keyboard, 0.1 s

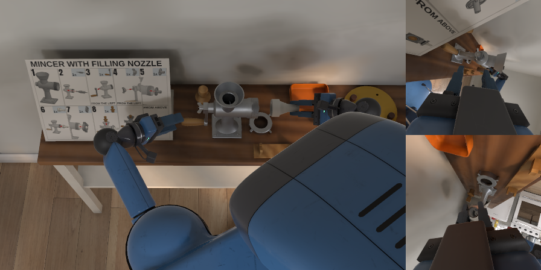R 297 1287 651, -76 56 32, 1 50 -86, 23. L -74 1255 586, 78 42 46, 43 -90 8, 45. Base. Camera 1424, 1 92 40, 100 -1 0

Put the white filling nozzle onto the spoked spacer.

R> a9 x22
